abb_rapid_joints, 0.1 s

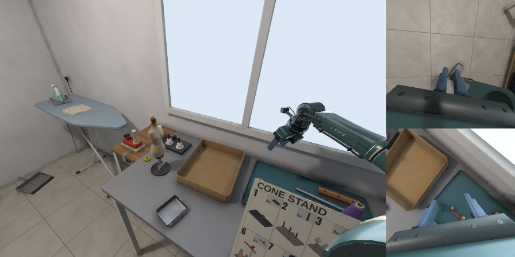R joints 46 72 -38 76 -103 74 -6, 511 -554 1040, 36 0 -93, 5 -100 2, 64. L joints -19 12 3 31 -89 12 -57, 61 353 486, 21 -1 -98, 49 -86 12, 15. Torso joints 498. Base. Camera 116 -28 1450, 81 -28 -51, -33 -95 0
T_ROB_R: MoveAbsJ [45.9,72.2,-38.4,75.6,-102.7,74.4,-6.4], vmax, fine, tool0;
T_ROB_R: g_MoveTo 63.9;
T_ROB_L: MoveAbsJ [-19.2,11.9,2.7,31.5,-88.8,12.3,-56.9], vmax, fine, tool0;
T_ROB_L: g_MoveTo 15.0;
Set_torso [498.2];
Set_base [0.0,0.0,0.0];

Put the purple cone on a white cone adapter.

T_ROB_R: MoveAbsJ [45.8,72.3,-38.3,75.8,-102.6,74.3,-6.3], vmax, fine, tool0;
T_ROB_L: MoveAbsJ [-19.2,11.9,2.9,31.4,-88.6,12.3,-57.2], vmax, fine, tool0;
Set_base [-33.4,-29.7,-3.3];
